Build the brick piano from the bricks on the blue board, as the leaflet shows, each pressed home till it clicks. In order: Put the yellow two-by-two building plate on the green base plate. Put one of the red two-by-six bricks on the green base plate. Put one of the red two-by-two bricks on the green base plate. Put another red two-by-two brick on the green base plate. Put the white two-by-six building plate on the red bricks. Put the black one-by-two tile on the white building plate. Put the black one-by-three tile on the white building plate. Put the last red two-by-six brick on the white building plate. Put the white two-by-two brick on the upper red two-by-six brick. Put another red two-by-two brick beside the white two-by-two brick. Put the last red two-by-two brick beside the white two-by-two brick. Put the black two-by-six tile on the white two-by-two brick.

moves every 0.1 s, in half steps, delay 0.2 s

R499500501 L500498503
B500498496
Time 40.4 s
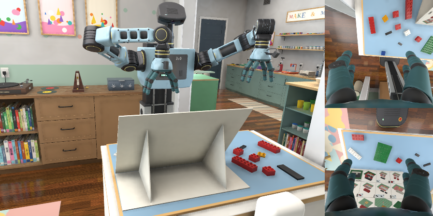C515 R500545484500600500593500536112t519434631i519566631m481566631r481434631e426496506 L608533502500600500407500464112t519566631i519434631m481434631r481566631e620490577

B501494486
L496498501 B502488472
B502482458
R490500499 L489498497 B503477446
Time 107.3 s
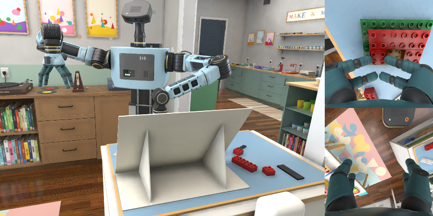C515 R383545501500600500598500481112t519434631i519566631m481566631r481434631e348503567 L500607485501600500506500400020t519517608i519481607m481491605r481508605e565522507

L501508501
L501502501
L501498504
hold
hold
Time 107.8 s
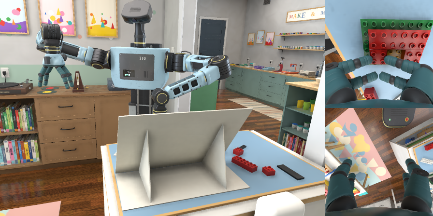C515 R383545501500600500598500481112t519434631i519566631m481566631r481434631e348503567 L500607485501600500506500400020t519517609i519481608m481491605r481508605e566522507

hold
L501498501t500495497i500507496
L501496501t500498499i500502499
L501494501t500501500i500499500m500499500r500501500
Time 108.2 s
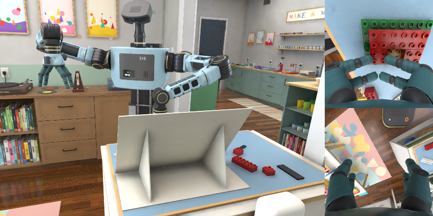C515 R383545501500600500598500481112t519434631i519566631m481566631r481434631e348503567 L500607485501600500506500400020t519517609i519482609m481491605r481508605e566522507

L500490500t500503500i500496500m500497500r500503500
L496478499500502500500t500506500i500494500m500494500r500506500
L487468493500504500500t500509503i500491504m500485505r500516505
L460466475500514500500t500507502i500494502m500486505r500515505e466482478
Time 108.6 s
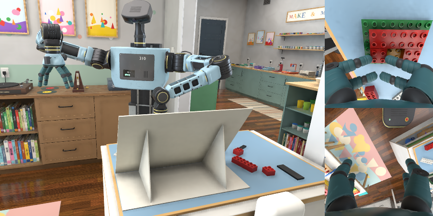C515 R383545501500600500598500481112t519434631i519566631m481566631r481434631e348503567 L499605485500600500506500400026t519521609i519478609m481488606r481511605e566521508

L433470454500526500500m500489504r500512504e434484461
L409480436500540500500i500499500m500494502r500506502e407490452
L396490429500550500500
L393496429499552501500
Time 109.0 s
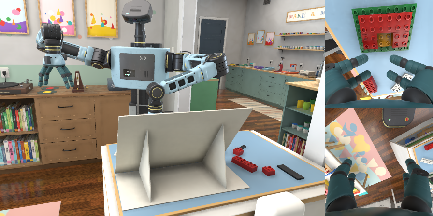C515 R383545501500600500598500481112t519434631i519566631m481566631r481434631e348503567 L490600478501600501492501400038t519527611i519473612m481474610r481526610e557518502

L397500434499550501500m500499501r500501501
L411504442497540503500
L429506453497528503500
L453512468497516503500
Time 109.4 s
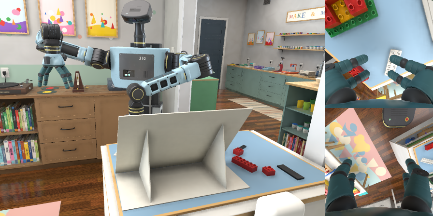C515 R383545501500600500598500481112t519434631i519566631m481566631r481434631e348503567 L471600465501600502463502407038t519527611i519473612m481473611r481527611e537521496

L471516481
hold
L497506497
hold
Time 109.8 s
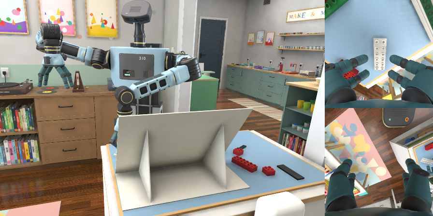C515 R383545501500600500598500481112t519434631i519566631m481566631r481434631e348503567 L465602460500600501456501410038t519527611i519473612m481473612r481527612e529524495

hold
hold
L504512501
L504526501
L504540501497500500500
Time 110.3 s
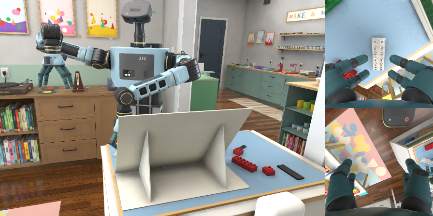C515 R383545501500600500598500481112t519434631i519566631m481566631r481434631e348503567 L464603460500600500456500410038t519527611i519473612m481473612r481527612e529524495

L503544503
L503538503
L503528503
L503516500
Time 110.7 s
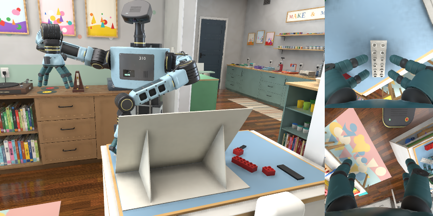C515 R383545501500600500598500481112t519434631i519566631m481566631r481434631e347503567 L465610460500600500456500410038t519527611i519473612m481473612r481527612e528528495

hold
hold
hold
hold
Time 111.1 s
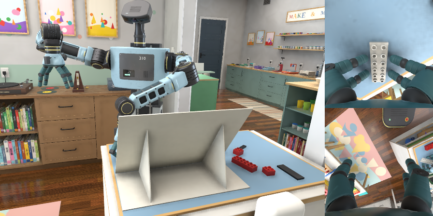C515 R383545501500600500598500481112t519434631i519566631m481566631r481434631e347503567 L465612460500600500456500410038t519527611i519473612m481473612r481527612e527529495

Lt500497498i500503498m500503498r500497498
hold
Lt500497498i500503498m500503498
Lt500497499i500503499m500503499r500497499
Lt500496499i500504499m500504499r500497499
Lt500495500i500505500m500504500r500495500
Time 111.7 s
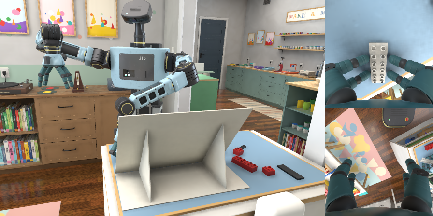C515 R383545501500600500598500481112t519434631i519566631m481566631r481434631e348503567 L465613460500600499456500410032t519524609i519475610m481475610r481525610e527529495

L503498503t500495500i500505500m500505500r500494500
Lt500501500i500501500m500505500
Lt500499499i500502498m500502498r500498498
Lt500497498i500504497m500503497r500496497
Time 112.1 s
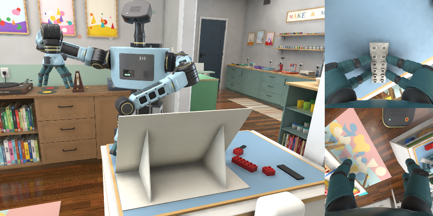C515 R383545501500600500598500481112t519434631i519566631m481566631r481434631e347503567 L465612460500600499456499410024t519520609i519480610m481479610r481520610e528529495

L501498501m500503497
L501492501t500498499
L503484503t500498499i500504499m500503499r500497498
L503474503t500497499m500504499r500496498
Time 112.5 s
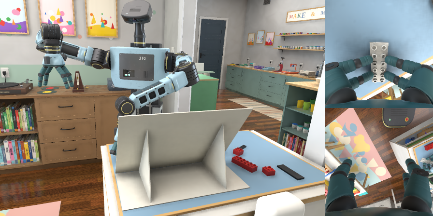C515 R383545501500600500598500481112t519434631i519566631m481566631r481434631e347503567 L465612460500600499456499410020t519518608i519482608m481482608r481518608e528529495

L503470503i500505498m500505498
L501472501
L501478501
hold
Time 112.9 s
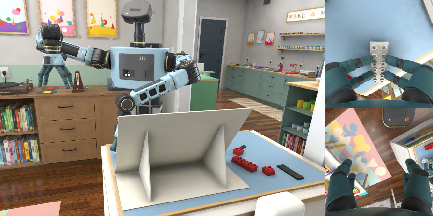C515 R383545501500600500598500481112t519434631i519566631m481566631r481434631e348503567 L465607460500600499457499410020t519518608i519482608m481482608r481518608e529527495

hold
hold
L509484506500502500500
L521470510500508500500
L551464522500530500500
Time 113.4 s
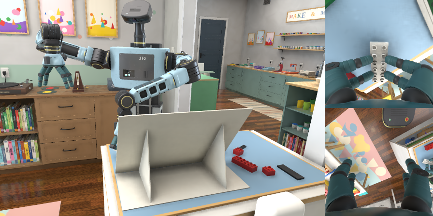C515 R383545501500600500598500481112t519434631i519566631m481566631r481434631e348503567 L465606460500600499456499410020t519518608i519482608m481482608r481518608e529526495

L583470536500556500500
L607482545503584500500
L615492548503600500500e608482530
L617498549504606499500
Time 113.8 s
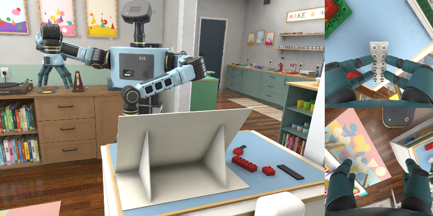C515 R383545501500600500598500481112t519434631i519566631m481566631r481434631e347503567 L474600464500600499438499422020t519518608i519482608m481482608r481518608e544521497

L614502549501602499500
L604504545501584499500
L587506537501562499500
L560512527503536497500
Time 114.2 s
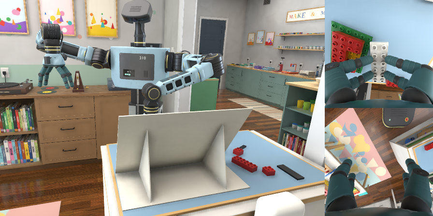C515 R383545501500600500598500481112t519434631i519566631m481566631r481434631e347503567 L494600473499600499404499473020t519518608i519482608m481482608r481518608e562519505

L536516518
L517512508
L510508504
hold
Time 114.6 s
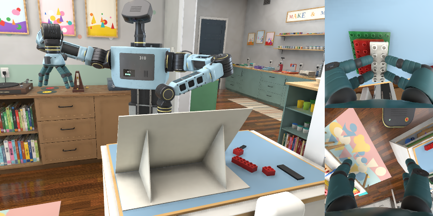C515 R383545501500600500598500481112t519434631i519566631m481566631r481434631e347503567 L504602477500600500400500494020t519518608i519482608m481482608r481518608e569520509

hold
hold
hold
hold
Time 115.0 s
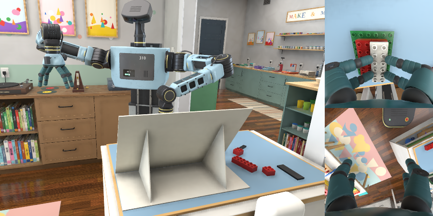C515 R383545501500600500598500481112t519434631i519566631m481566631r481434631e347503567 L505603477500600501400500494020t519518608i519482608m481482608r481518608e569520509

L500504503500502500500
L500508503
L500510503
L500508503
L500506503
L501504501
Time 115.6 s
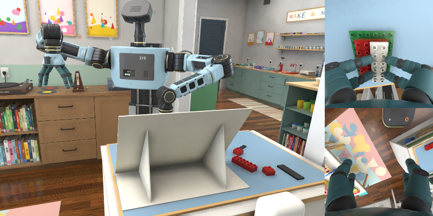C515 R383545501500600500598500481112t519434631i519566631m481566631r481434631e347503567 L505604477501600501400501495020t519518608i519482608m481482608r481518608e568521509

L501504501
hold
hold
L501500501
L500498500
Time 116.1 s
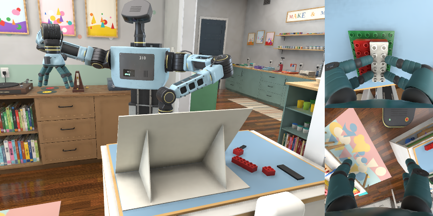C515 R383545501500600500598500481112t519434631i519566631m481566631r481434631e348503567 L505605477500600500400500495020t519518608i519482608m481482608r481518608e568521509

L500500500i500506496r500496498
L500504500
L501512501
L501518501
L501524501
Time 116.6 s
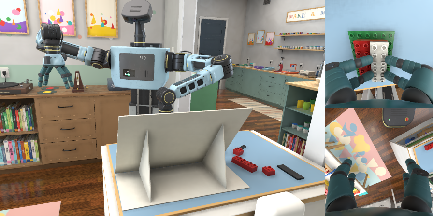C515 R383545501500600500598500481112t519434631i519566631m481566631r481434631e347503567 L505605477500600500400500495020t519518608i519482608m481482608r481518608e568521509

L501528501
L501532501i500505499r500495498
L503532503
L503532503
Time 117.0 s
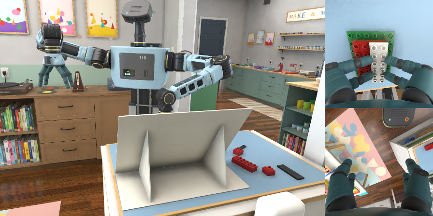C515 R383545501500600500598500481112t519434631i519566631m481566631r481434631e348503567 L505606477500600500400500495020t519518607i519481607m481481607r481518607e568522509

hold
L503524503
L501502496500500500500
hold
hold
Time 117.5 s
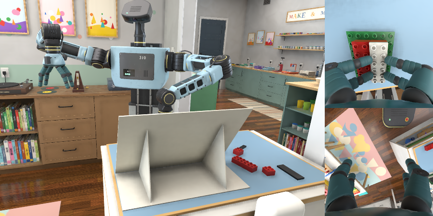C515 R383545501500600500598500481112t519434631i519566631m481566631r481434631e348503567 L505606477500600500400500495020t519517607i519481607m481481607r481518607e568522509

R501498501
hold
Lt500498499i500503499m500503499r500497499
R501500501 L501502501t500499500i500501500m500501500r500499500
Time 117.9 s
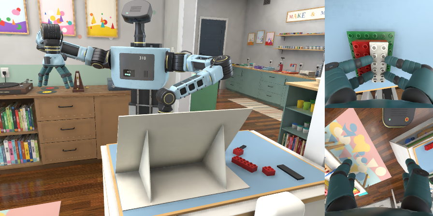C515 R383545501500600500598500481112t519434631i519566631m481566631r481434631e348503567 L505606477500600499400500495020t519518608i519482608m481482608r481518608e568522509

L501500501t500501500i500499500m500499500r500501500
L503498503
L506492503
L514480505500498500500
L531470514500488500500t500501500
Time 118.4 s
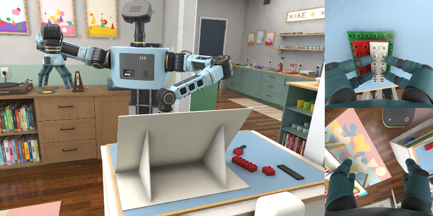C515 R383545501500600500598500481112t519434631i519566631m481566631r481434631e348503567 L505605477500600500400500495022t519519608i519481608m481481608r481519608e568522509

L564472526500466500500r500501500
L597480535500442500500t500501501i500499501m500499501r500501501
L619490543503416500500t500501501r500501501
L628496546503398500500r500501501
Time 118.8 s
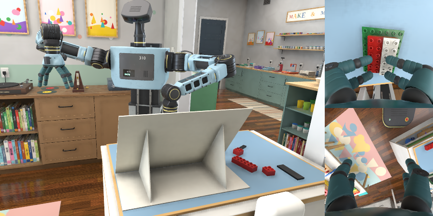C515 R383545501500600500598500481112t519434631i519566631m481566631r481434631e347503567 L514601480500600499403500477023t519520608i519481608m481481608r481519608e577521517

L631500546501388499500
L628502546501388499500
L628502546501392499500
L622502546501404499500
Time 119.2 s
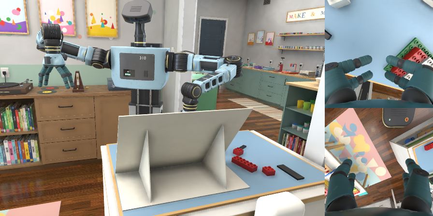C515 R384545501500600500598500481112t519434631i519566631m481566631r481434631e347503567 L537600488499600499436499424024t519520609i519480609m481480609r481520609e591523539

L608504541501424499500
L587508534501446499500e508512578
L560514522501470499500e504512548
L534518514501486499500
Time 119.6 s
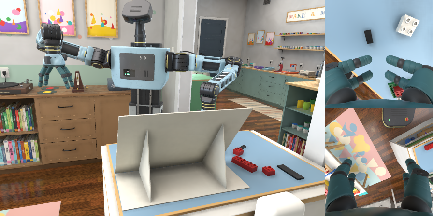C515 R384545501500600500598500481112t519434631i519566631m481566631r481434631e348503567 L556601495499600500480499402024t519520609i519480609m481480609r481520609e595525558

L517514508
hold
hold
hold
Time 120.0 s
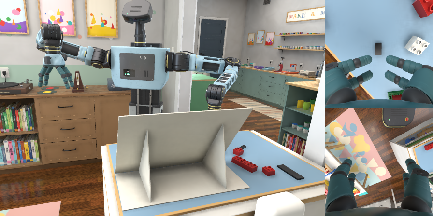C515 R383545501500600500598500481112t519434631i519566631m481566631r481434631e348503567 L561603497499600500486500401024t519520609i519480609m481480609r481520609e595526562

L501510501500498500500
L501522501499496499500
L501534501499496499500
L501538501499496499500
L503534503
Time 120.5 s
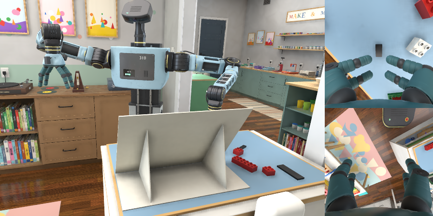C515 R383545501500600500598500481112t519434631i519566631m481566631r481434631e348503567 L561606497500600500488500401024t519520609i519480609m481480609r481520609e595526560

L500524503500498500500
L500512503
hold
hold
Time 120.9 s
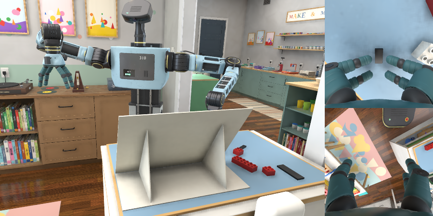C515 R383545501500600500598500481112t519434631i519566631m481566631r481434631e348503567 L561612497500600500489500401024t519520609i519480609m481480609r481520609e595526558

hold
L499500501t500495500i500505500m500505500r500495500
hold
Lt500495500i500505500r500495500
Lt500495500i500505500m500505500r500495500
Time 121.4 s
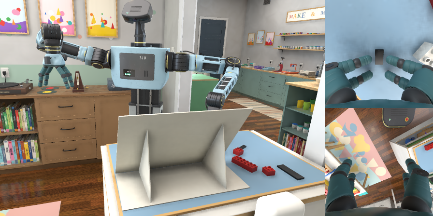C515 R383545501500600500598500481112t519434631i519566631m481566631r481434631e348503567 L562612497500600500489500401019t519518609i519482609m481482609r481518609e595526558

Lt500495500i500505500r500495500
Lt500495500i500505500m500504500r500495500
Lt500495500i500505500m500505500r500495500
Lt500501500i500499500r500495500
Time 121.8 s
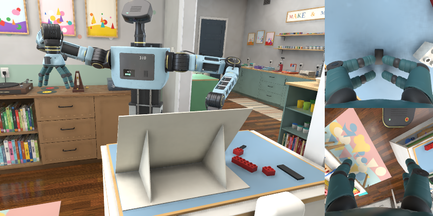C515 R383545501500600500598500481112t519434631i519566631m481566631r481434631e348503567 L561612497500600500489500401008t519512609i519488609m481487609r481512609e595526558

Lm500505501r500495501
Lm500505500r500496500
Lt500499500i500501500m500501500r500500499
Lt500497499i500503499m500501498r500498498
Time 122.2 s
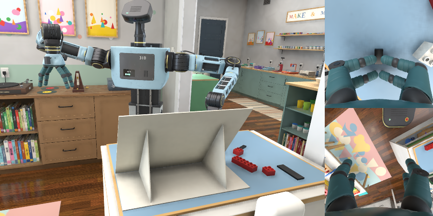C515 R383545501500600500598500481112t519434631i519566631m481566631r481434631e348503567 L561612497500600500489500401007t519512609i519488609m481492609r481507610e595526558

Lt500497498i500505498m500502497r500497497
hold
L500496503t500497498i500505497m500503497r500496497
L500492503m500504498r500496497
L501482501t500496498i500505497m500504498
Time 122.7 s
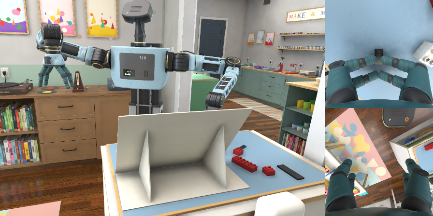C515 R383545501500600500598500481112t519434631i519566631m481566631r481434631e348503567 L561612497500600500489500401005t519511609i519489609m481493608r481506608e595526558

L500474503
L499470501
L499472501
L500480500
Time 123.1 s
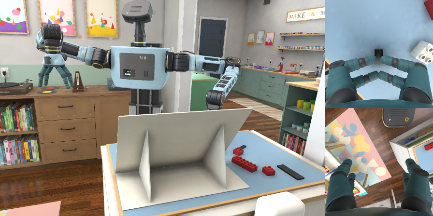C515 R383545501500600500598500481112t519434631i519566631m481566631r481434631e348503567 L561608497500600500489500401005t519510609i519489609m481494608r481506608e595526560

L500488500
hold
hold
hold
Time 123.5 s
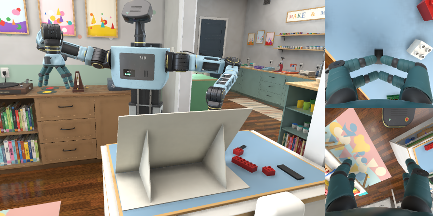C515 R383545501500600500598500481112t519434631i519566631m481566631r481434631e348503567 L562606497500600500489500401005t519510609i519489609m481494608r481506608e595526561

L494482503500502500500
L483466500500508500500
L449460495500530500500
L412466490500556500500
L384478488500582500500
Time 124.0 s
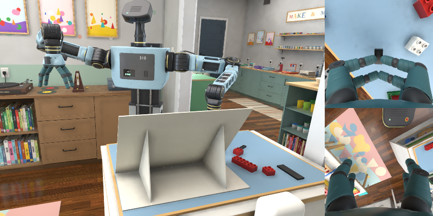C515 R384545501500600500598500481112t519434631i519566631m481566631r481434631e348503567 L558601496500600500483500401005t519510609i519489609m481494608r481506608e595526560

L374488486500600500500
L371494486500610500500i500506495r500496497
Re500500500 L373498488501612501500e454482378
L371500489501610501500
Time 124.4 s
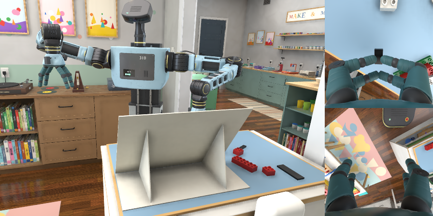C515 R383545500500600500598500481112t519434631i519566631m481566631r481434631e348503567 L537598493501600500433501426005t519510609i519489609m481494608r481506608e592524542

L375500488500602503500
L385504489500582503500
L404506490500560503500
L433512494499534501500
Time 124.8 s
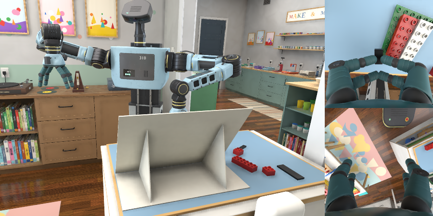C515 R383545501500600500598500481112t519434631i519566631m481566631r481434631e348503567 L515599491501600501402501479005t519510609i519489609m481494608r481506608e581521521

L463514498499516501500
L483512500
hold
L497502500
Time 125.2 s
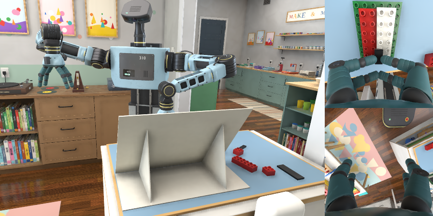C515 R383545501500600500598500481112t519434631i519566631m481566631r481434631e347503567 L506601490501600500400501494005t519510609i519489609m481494608r481506608e574521514

hold
hold
hold
hold
